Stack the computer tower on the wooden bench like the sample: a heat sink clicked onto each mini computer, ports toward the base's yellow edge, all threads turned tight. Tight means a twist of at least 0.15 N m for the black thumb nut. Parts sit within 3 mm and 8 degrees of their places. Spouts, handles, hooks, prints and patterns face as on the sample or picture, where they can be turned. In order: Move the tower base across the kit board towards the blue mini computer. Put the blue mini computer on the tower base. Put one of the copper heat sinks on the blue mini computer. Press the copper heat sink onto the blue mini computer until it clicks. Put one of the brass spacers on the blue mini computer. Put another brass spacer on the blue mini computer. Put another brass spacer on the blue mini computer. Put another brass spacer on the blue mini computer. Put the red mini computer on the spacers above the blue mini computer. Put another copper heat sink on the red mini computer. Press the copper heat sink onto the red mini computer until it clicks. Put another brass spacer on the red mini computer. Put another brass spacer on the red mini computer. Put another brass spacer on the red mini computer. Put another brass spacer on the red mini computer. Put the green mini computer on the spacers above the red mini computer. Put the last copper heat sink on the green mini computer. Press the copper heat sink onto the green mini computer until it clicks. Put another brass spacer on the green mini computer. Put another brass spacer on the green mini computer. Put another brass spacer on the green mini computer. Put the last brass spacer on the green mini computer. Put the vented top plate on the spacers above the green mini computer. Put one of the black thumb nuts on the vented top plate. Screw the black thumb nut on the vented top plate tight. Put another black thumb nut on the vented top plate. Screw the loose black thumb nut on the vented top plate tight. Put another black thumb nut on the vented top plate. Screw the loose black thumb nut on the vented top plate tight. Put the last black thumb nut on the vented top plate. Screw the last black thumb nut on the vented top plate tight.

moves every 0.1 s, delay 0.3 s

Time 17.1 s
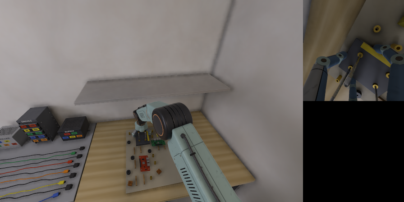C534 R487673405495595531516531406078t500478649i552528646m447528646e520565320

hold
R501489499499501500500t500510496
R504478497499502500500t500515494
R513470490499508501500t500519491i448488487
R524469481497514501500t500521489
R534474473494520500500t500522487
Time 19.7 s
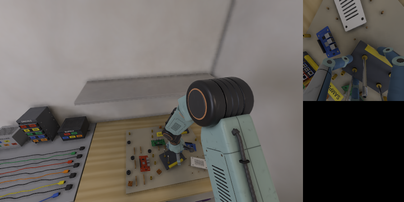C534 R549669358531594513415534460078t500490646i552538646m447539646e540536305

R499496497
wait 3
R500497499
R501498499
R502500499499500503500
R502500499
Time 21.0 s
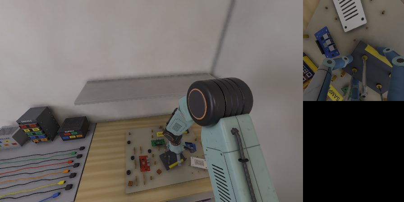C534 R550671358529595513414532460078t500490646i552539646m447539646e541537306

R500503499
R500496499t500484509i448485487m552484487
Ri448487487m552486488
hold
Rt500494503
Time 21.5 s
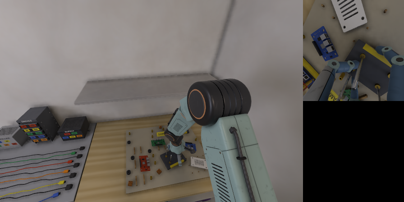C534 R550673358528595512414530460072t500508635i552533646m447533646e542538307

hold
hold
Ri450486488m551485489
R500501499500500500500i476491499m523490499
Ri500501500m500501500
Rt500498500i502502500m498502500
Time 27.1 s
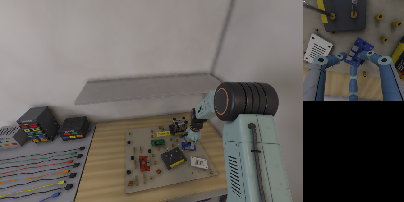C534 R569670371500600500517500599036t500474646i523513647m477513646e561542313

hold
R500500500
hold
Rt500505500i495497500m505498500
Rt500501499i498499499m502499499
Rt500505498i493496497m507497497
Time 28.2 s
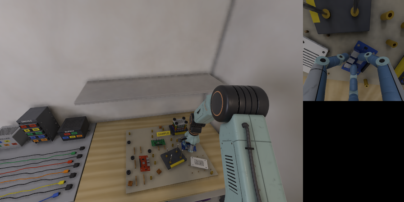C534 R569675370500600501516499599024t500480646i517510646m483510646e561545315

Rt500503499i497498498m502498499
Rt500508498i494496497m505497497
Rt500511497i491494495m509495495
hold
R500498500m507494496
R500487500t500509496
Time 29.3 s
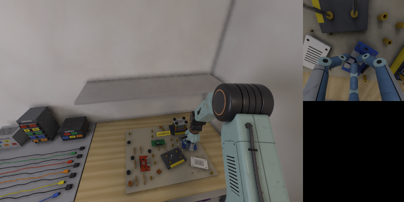C534 R568668370500600501516499599015t500482646i511509645m488508644e560539310

R476467481497485500500
R472479479497483500500
R470489477497482500500
R471497478498482500500
R472502479498482500500i494492496m503494498
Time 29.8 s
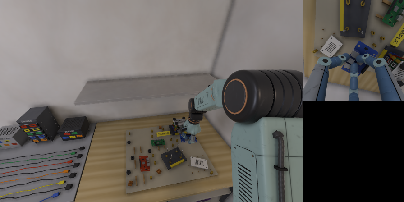C534 R559645363501600499495501600015t500482646i511509645m488508644e554526295

R474505480497484500500
R481509485498488500500
R488513491499493501500
R495510496499497501500
hold
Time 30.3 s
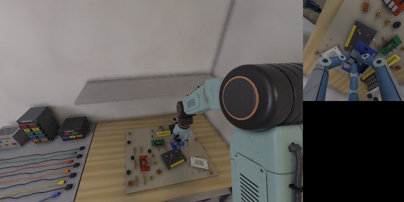C534 R545644352502600496466505594015t500482646i511508645m488508645e549523290

hold
hold
R500500501
R499502501500499500500
R498503501500498500500t500510495i495492496m503495498
R499504501500498500500
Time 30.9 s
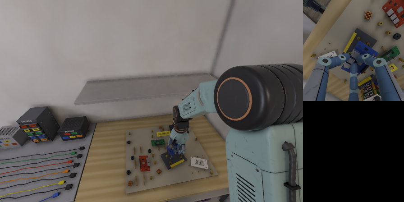C534 R542648350502600494459506591015t500481646i511508645m488508645e548524292

R499505501
R500505501
R500505500
R500505500
R500506500
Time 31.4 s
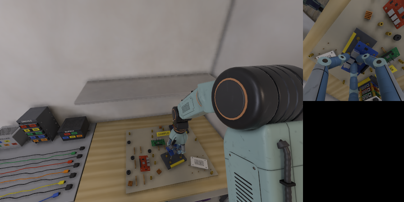C534 R541650350502600494457506590015t500482646i511508645m488508645e547525293

R500505500
R500504500
Ri496491496m503496498
hold
hold
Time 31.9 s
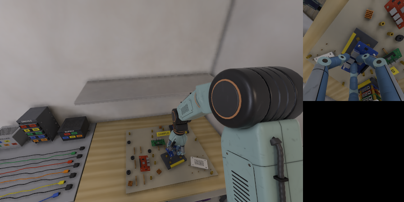C534 R541653350502600494457506590015t500482646i511508645m488508645e547527295

R500507500501500501500
R500515499502500501500
R501519499503500501500
R500520499503500501500t500511495m502496499
R500519499503500502500
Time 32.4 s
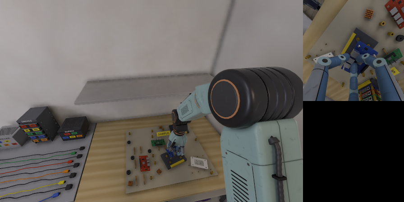C534 R541655350501600495457505590015t500481646i512508645m488508645e547528297

R500519500503500502500
R501518500503500501500
R500516499503500501500
R500509499
hold
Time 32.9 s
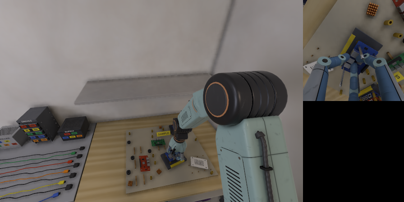C534 R541666350499600501457499590015t500481646i512508645m488508645e547532302

hold
hold
Rt500506497i498496498m501498499
R500499500t500501500i499500500m501500500
Rt500498500i502501500m498501500
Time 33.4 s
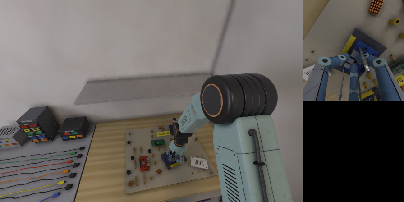C534 R541669350498600503458497590015t500481646i512508645m488508645e547533303

Rt500496500i504501500m496502500
Ri503501500
hold
R500498500t500497500i505503500m495502500
R500488500i506503501m494502501
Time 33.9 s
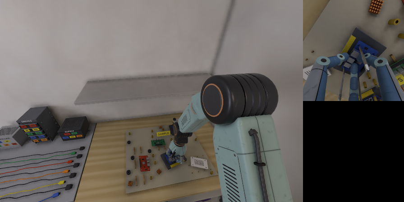C534 R541669350498600503457497590023t500478646i515510645m485510645e547532303

R500476500i506502501m494502501
R500463500t500499500i504501501
R500456501t500499500
R498459506501498500500
R496471513502495500500
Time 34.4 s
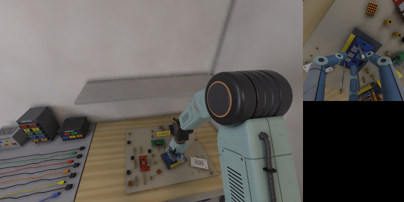C534 R541659350498600503457497590034t500475646i521512646m479513646e548527296

R493487527503492500500
R490500540505488500500i501500500
R488511547507486500500
R488516549508486499500
R488518548508486499500
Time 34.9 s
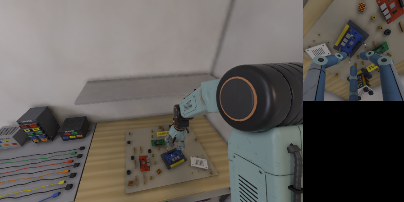C534 R539646359498600507449493586035t500474646i522513646m478513646e548523290

R488519548508486499500
R488520548509486498500
R487520549509486498500
R487519548509485498500
R488519548509486497500
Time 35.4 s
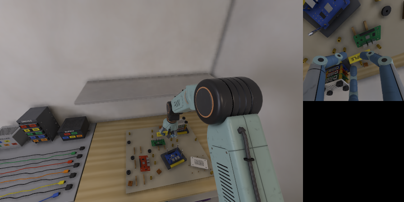C534 R532656388496598521426483565036t500474646i523513647m478513646e544539309

R489519546508487497500
R489518544508487497500
R491514534507490497500
R494510523505494498500
R497505512503497499500
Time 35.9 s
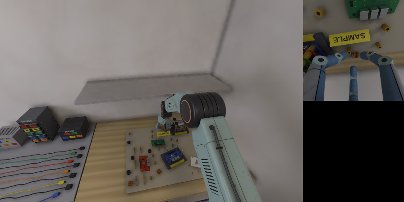C534 R526666414494594533411480541036t500474646i523513647m478513646e541558323

hold
hold
hold
R500502501499503502500
R500505501497506502500
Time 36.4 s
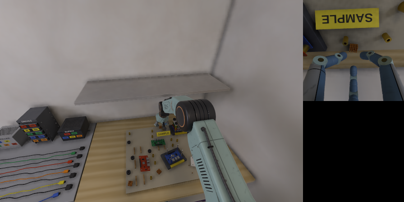C534 R524669421494593536408481535036t500474646i523513647m478513646e540564326

R500510501495508502500
R500513501493508502500
R500511502491505500500
R500508502489502498500
R500505502488501498500
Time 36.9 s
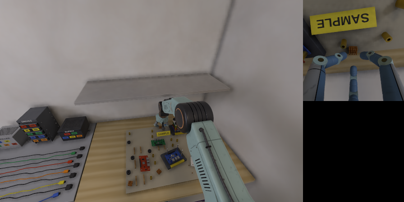C534 R524672421495595530413481546036t500474646i523513647m478513646e540569328

R500502502488500498500
R500501501490500498500
R499501500493500499500
R499500500
R500500500
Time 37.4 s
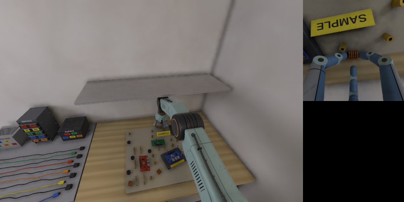C534 R524675421499600510414494550036t500474646i523513647m478513646e539588333

hold
hold
Rt500505501i496498501
hold
Rt500506501
Rt500505499i496498500
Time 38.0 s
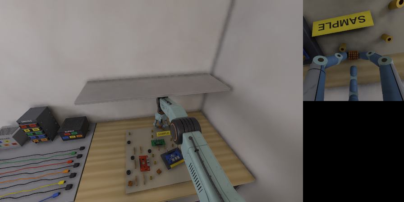C534 R524675421499600507414496550035t500474646i523513647m478513646e538592334

Rt500504499i496498500
Rt500503499i496498500
Rt500504499i496497500
Rt500506499i496496500
Rt500506498i496495499
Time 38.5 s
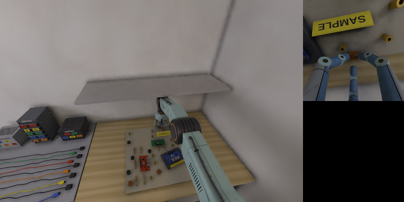C534 R524675421499600507414495550027t500481647i518511648m478513646e538592334

Rt500507498
Rt500506497
hold
hold
R500500500504500501500
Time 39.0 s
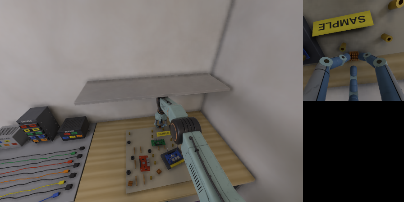C534 R524675421499600507414495550026t500483647i517511649m478513646e538591334

R500499500509500501500
R501497499513500502500
R500495498516500503500
R501488497518500503500
R501480493517499503500
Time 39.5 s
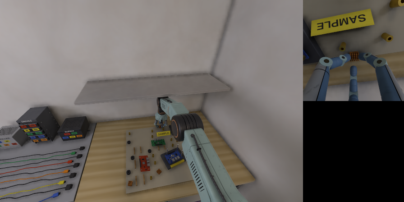C534 R524675422498599516414490550026t500484646i517512650m478513646e539578331

R502470483513497501500
R504464471508494499500
R505467461502492497500
R506475454495491495500
R506480450490489493500
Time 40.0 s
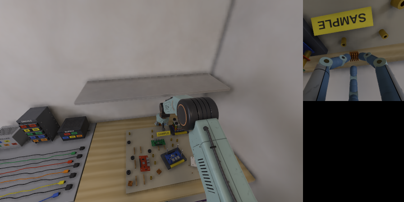C534 R524663417493590543413473541026t500484646i517512650m478513646e541552319

R505483449487489493500
R505485450486489494500
R506484449485488494500
R508486449485489494500
R511490450486490495500
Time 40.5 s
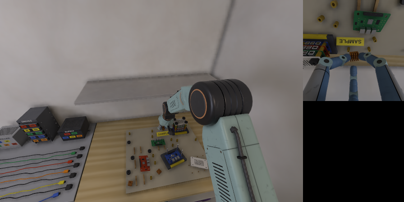C534 R527650391494595531405486526026t500484646i517512650m478513646e543534304

R516498455486492496500
R519506463488496497500
R518510473491499498500
R514510482494500499500
R508507490
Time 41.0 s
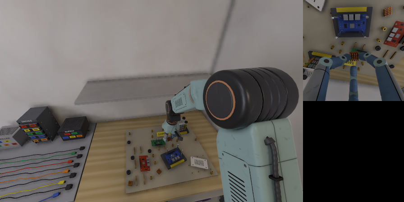C534 R534646364499600507401498511026t500484646i517512650m478513646e546526294

hold
R500500500499500500500
hold
R500500500
R500501500
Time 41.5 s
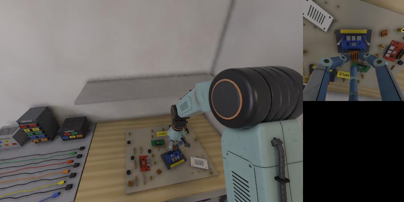C534 R539649357500600500401500510026t500484646i517512650m478513646e547526294

R501509500500501500500
R501518501
R501524501501501500500
R501525500
R500526499
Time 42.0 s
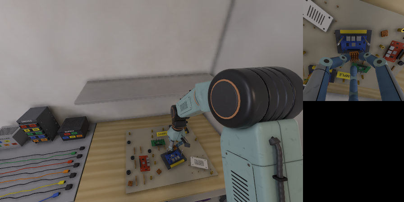C534 R539652357500600500401500511026t500484646i517512650m478513646e547528297

R500525500
R500521501
R500516500
R500509499
hold
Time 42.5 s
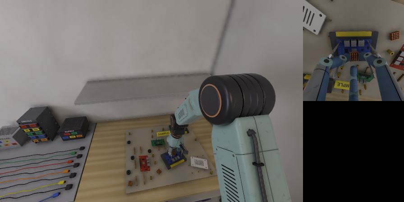C534 R539666357500600500401500512026t500484646i517512650m478513646e546534305

hold
Rt500499500i498497499
R500499500t500501500i500499500
R500496500t500498500i502501500m498501500
R500494500t500497500i504502500m496502500
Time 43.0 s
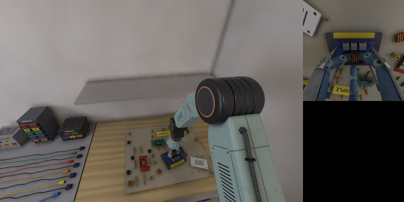C534 R539669357500600500401500512025t500484646i517512649m478513646e545536306

R500492500t500493499i508504498m495503500
R500491500t500492500i506502498m499501501
R500494500t500495500i503500498m503498500
Ri499498498m504497500
Ri498498499
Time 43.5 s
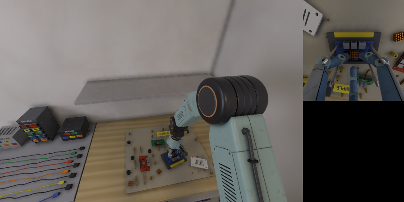C534 R539666357500600501401500512036t500478646i522515648m474515646e546534304

hold
Rt500504500i496497500m504498500
R500500500499500499500i496497500
R500500500498500499500t500504500i496497500m504498500
R500501500t500504500i496497500m504498500
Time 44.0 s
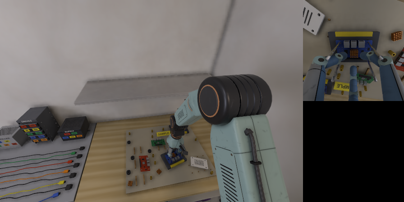C534 R539665357500600501401500512034t500475646i522513647m478512646e546533304

R500501499498500499500t500504500i496497500m504498500
R499501499498500499500t500504500i495498500m504498500
R499501500498500499500t500504500i495498500m504498500
Rt500504500i495497500m504498500
R500500500498500500500t500504500i495497500m504498500
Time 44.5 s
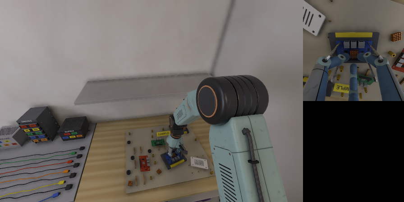C534 R539665357502600497401502512020t500482646i515509647m484509646e545534305

R499501500498500500500t500504500i496497500m504498500
R499502500498500499500t500504500m504497500
R500504500t500506497i491495495m508495496
R500507500t500517491i478487484m521488485
R500509500t500504498i493496496m506497496
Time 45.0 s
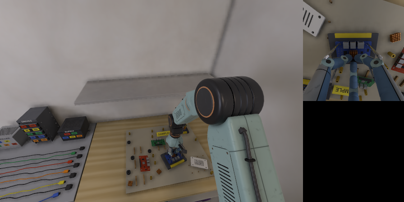C534 R539666356503600494401504512006t500488646i509505647m490506647e545536306

R500510500t500505498i492496496m507496496
R500512499t500502500i496498498m504498498
R500514499t500502499i495497497m506497497
R500515500t500503499i494496497m507497496
R499516500t500504499i493495497m508496496
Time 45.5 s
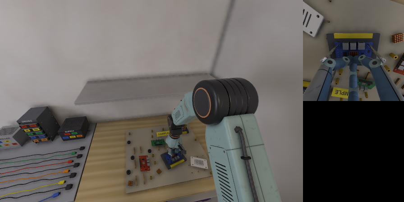C534 R539668357503600494401504512000t500493644i505503644m493503645e544537308

Ri491495496m509495495
Rt500505499i490494496m510494495
Rt500506498i489493495m511494494
Rt500507498i488493494m512493493
R500514500t500508497i487492493m513493492
R500508500t500509496i486492492m514492491
R499501500t500509496i485491491m515492490
R499497500t500510495m516491489
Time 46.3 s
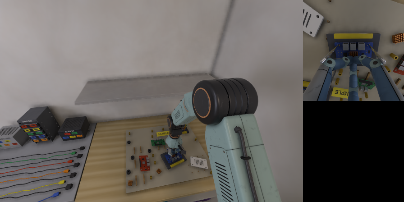C534 R538668357503600494401504512000t500493643i505503643m493503645e544537308

R500493500t500511494i484490489m517491489
Rt500512493i483490488m518491488
R500498500t500513493i482490487m518490487
Rt500512493i483490488m517491488
Rt500511494i485491489m516492489
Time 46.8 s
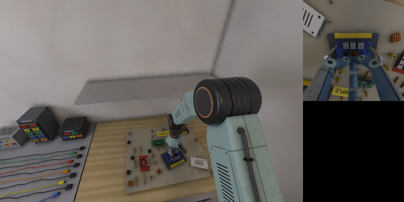C534 R539666356503600494401504512000t500493644i505503644m494503645e545536306

Rt500510494i486492490m514493490
R500497500t500509495i487492491m514493491
R500488500t500503497i494497495m506497495
R500477500t500492501i506503500m495504500
R500468499t500487502i513507502m488507502
R499465499500499500500m489507502
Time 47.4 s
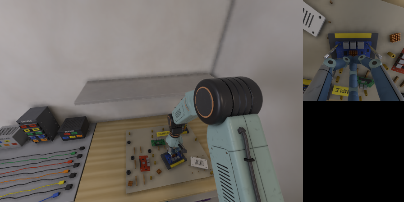C534 R538665356503600493401504512000t500493644i505503644m494503645e545535306

R494474497500497500500
R487484494500493501500
R479492491501489501500i501501500m500501500
R474498489501486501500
R472503488501485502500
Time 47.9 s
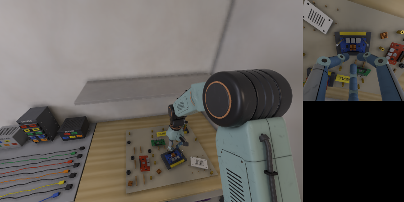C534 R536649356503600494400503508024t500479646i517509646m482510646e545527296

R470507488502484502500
R470510488502484502500
R471515487501484502500
R474524489501486501500
R480529492501489501500
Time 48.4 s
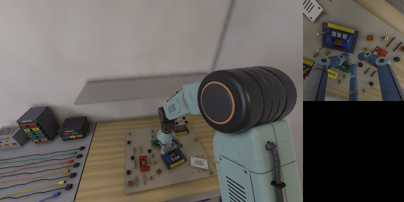C534 R521650350502600498402501480025t500479647i518510646m483510646e539526292

R488527495501493501500
R496520498
R499510499
hold
hold
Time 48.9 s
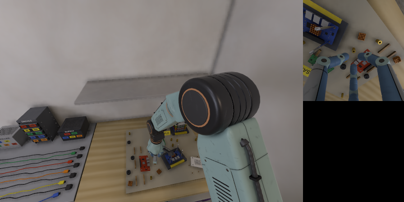C534 R511662345500600500408500461025t500479647i518510646m483510646e532531297

hold
R501511500
R501522501
R500524501
R500520500
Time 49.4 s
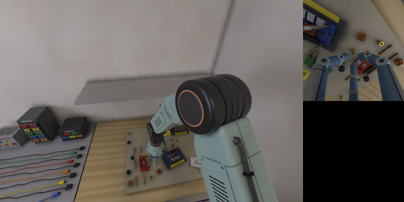C534 R511666345500600500408500461025t500479647i518510646m483510646e532533299

R500511500
hold
R500500500
hold
Rt500506500i495498500m504497500
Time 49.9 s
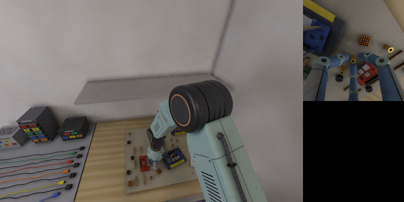C534 R511674346500600500408500461025t500479647i518510646m483510646e530537304

Rt500502500i498499500m501499500
Rt500505498i494497497m506496497
Rt500505500i496498500m504498500
Rt500504501i497498501m503499501
Rt500503501m501499502
Rt500503500i497498500m503498500
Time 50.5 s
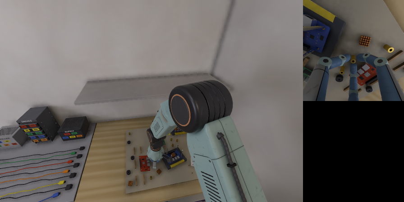C534 R511674346500600500408500461015t500484646i513508645m487508645e530537304

Rt500504498i496498498m504497498
R500498500t500506497i493496496m507496496
R500488500
R500476500
R500464499
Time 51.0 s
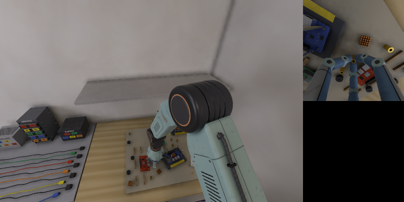C534 R511674345500600500408500461008t500489646i511506646m489506646e530537303

R502455500
R509457504500501500500
R518463509500503500500
R531474516500504500500
R541482521500505500500
